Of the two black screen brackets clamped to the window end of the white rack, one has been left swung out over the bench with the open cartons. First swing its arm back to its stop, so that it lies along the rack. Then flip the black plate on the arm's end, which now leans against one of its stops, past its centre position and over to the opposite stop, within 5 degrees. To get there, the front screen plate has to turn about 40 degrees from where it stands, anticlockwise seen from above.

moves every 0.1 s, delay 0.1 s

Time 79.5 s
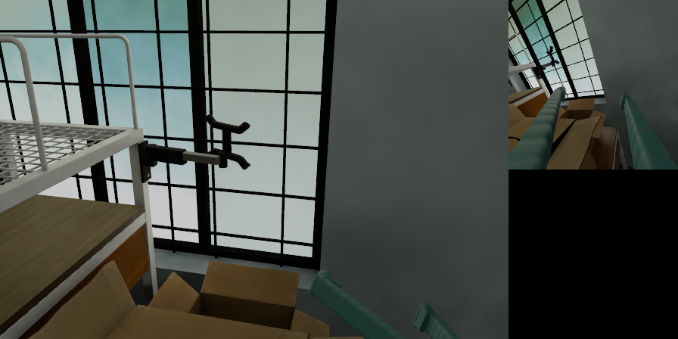C520 R556618403481520596592539510190e691568352

hold
R500498500
R500492500e500492500
R500485500e500484500
R500479500e500479500
R500475500e501479500
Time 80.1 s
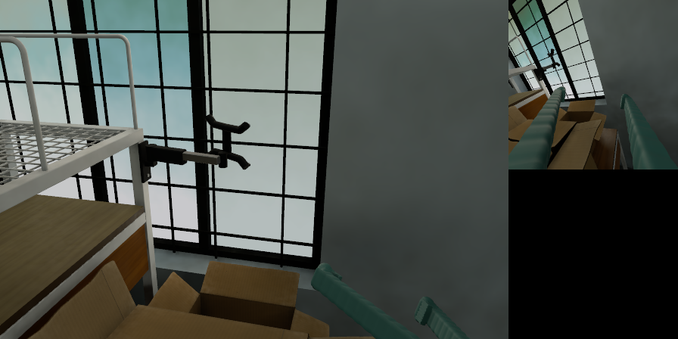C520 R556612403481520596592539510190e691562352

R500474500e501479500
R500478500e500479500
R500479501e500479500
R500480501e500479500
R500479500e500479500
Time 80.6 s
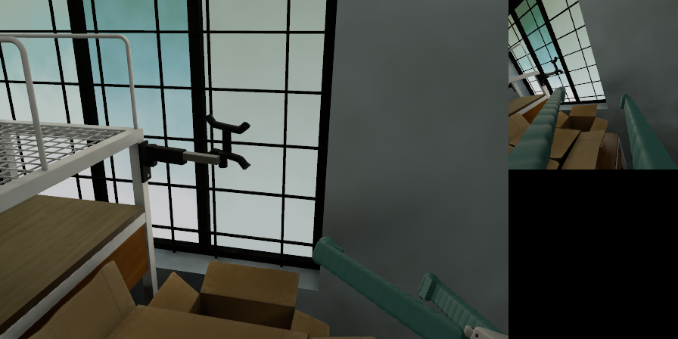C520 R556601403481520596592539510190e691553352

R500480500e500479500
R500479500e500479500
R500480500e500479500
R500484500e499479500
R500491500e499485499
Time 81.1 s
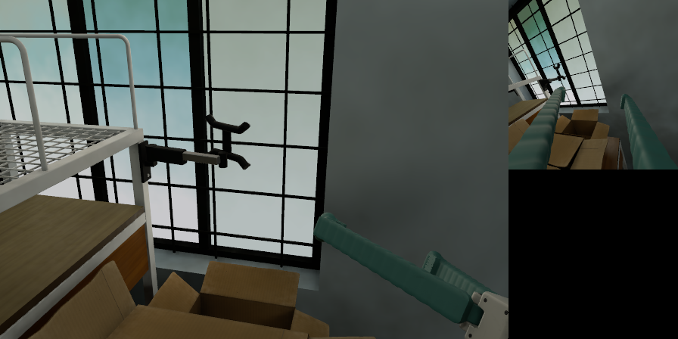C520 R556590403481520596592539510190e691541352

hold
R500500500
hold
hold
R497498506498498499460
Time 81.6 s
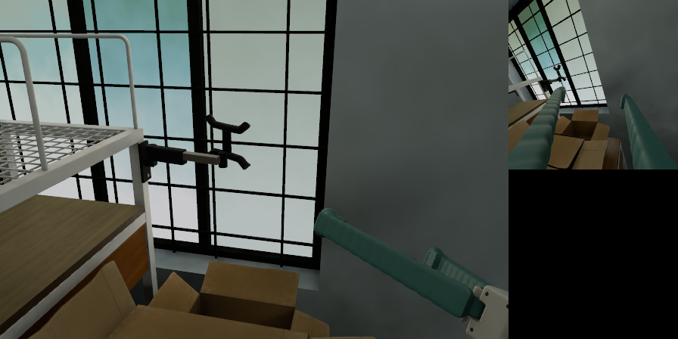C520 R556589403481520596592539510190e691538352

R494496513495496498460
R491495521492494497460
R487494526490492496500
R485493530489491496460
R484492531489490496460
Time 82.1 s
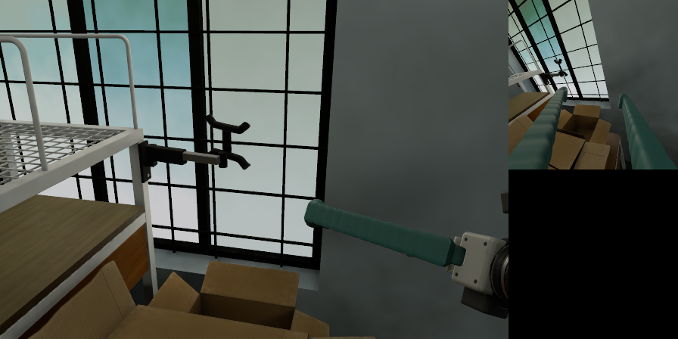C520 R551587413475534591593535512173e698537356

R484492530490489496460
R485492530491489497460
R486492529491490498460
R485493528492490498460
R485493528492490498460
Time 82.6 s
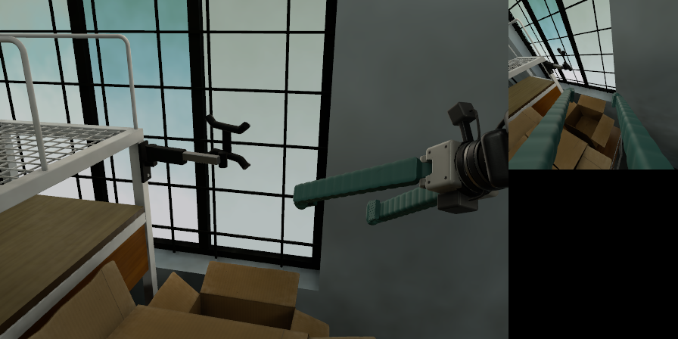C520 R542583429465553577593531522128e707537358

R486493528493490498460
R486494528493491499460
R486494528494491499460
R486494528494491500460
R486494528495491500460
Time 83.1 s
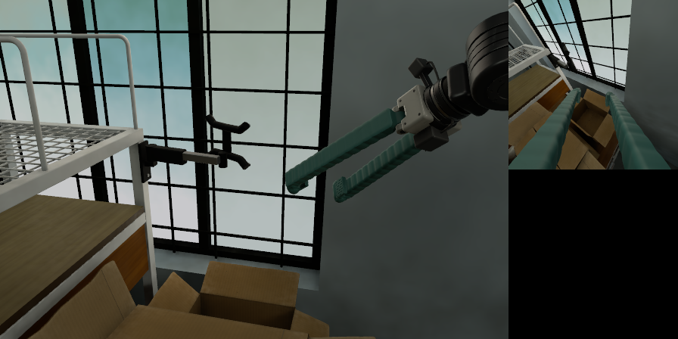C520 R534579445455566559589531534078e705537357

R486495528495491501460
R485496528495491501460
R486495528496491502460
R485497529496491502460
R486495529496491502460
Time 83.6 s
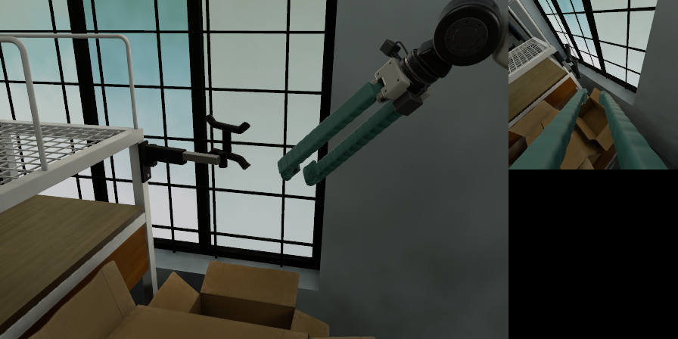C520 R526577459446572544583535544038e697537361

R482497532495490502466
R480498533495489503500
R480499533496489503500
R481499528497490503500
R484501523497493503500
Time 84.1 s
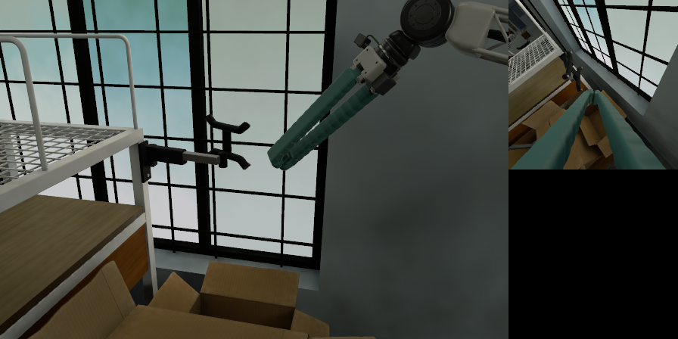C520 R516575476436573524571543556000e682539374

R488502516498495503500
R493501509500497502500
R497500503
hold
hold
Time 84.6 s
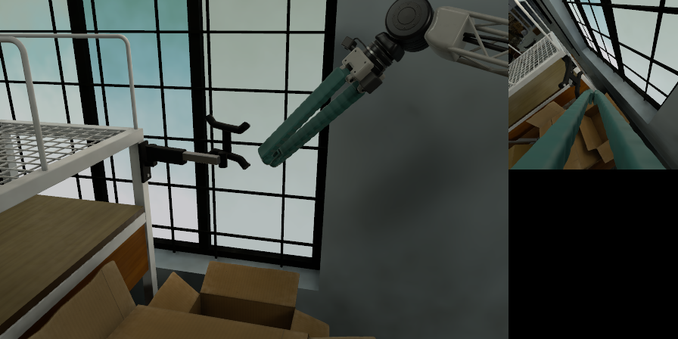C520 R511576482433572518566546559000e674541383

R500500500
R496500501
R490500504
R483501505
R478501503
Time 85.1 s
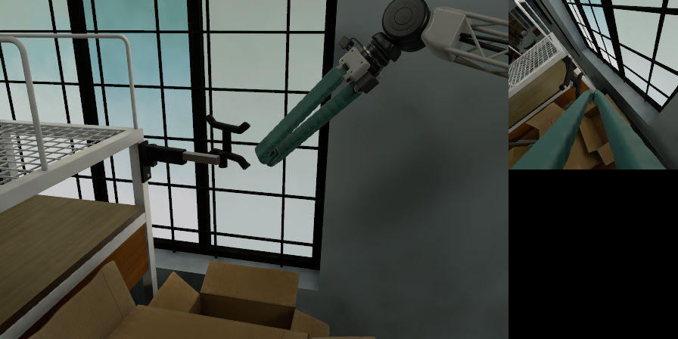C520 R509576483433572518566546559000e673542384

R479500497
R485500489
R489499480
R489500473
R486500466
